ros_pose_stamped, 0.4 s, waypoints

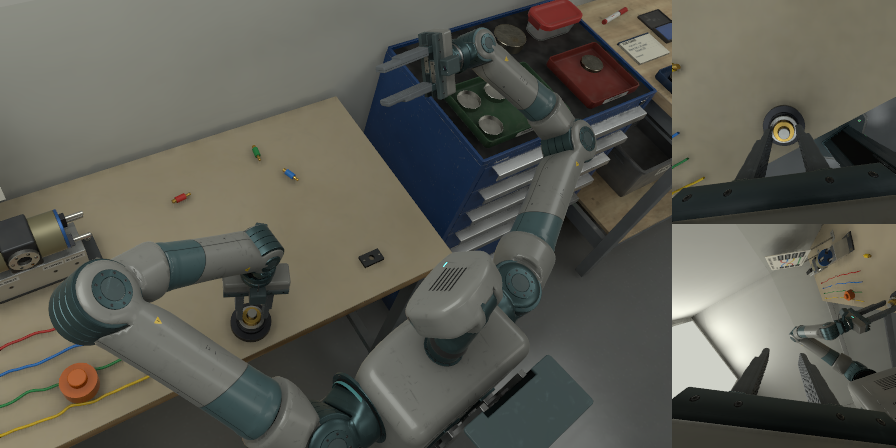R 482 -206 482, 1 100 7, -55 7 -83, 54. L 395 140 59, 0 1 -100, -51 -86 -1, 43. Camera -69 527 1316, 35 -45 -82, -62 -77 15
right_pose: {position: {x: 0.4818, y: -0.2058, z: 0.4824}, orientation: {x: -0.650, y: 0.199, z: 0.209, w: 0.703}}
right_gripper: {position: 0.0536}
left_pose: {position: {x: 0.3949, y: 0.1402, z: 0.0594}, orientation: {x: -0.965, y: 0.263, z: 0.002, w: 0.006}}
left_gripper: {position: 0.0429}

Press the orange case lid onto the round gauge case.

right_pose: {position: {x: 0.4816, y: -0.2057, z: 0.4822}, orientation: {x: -0.651, y: 0.199, z: 0.209, w: 0.702}}
left_pose: {position: {x: 0.4027, y: 0.1730, z: 0.1002}, orientation: {x: -0.965, y: 0.263, z: 0.001, w: 0.001}}
left_gripper: {position: 0.0599}
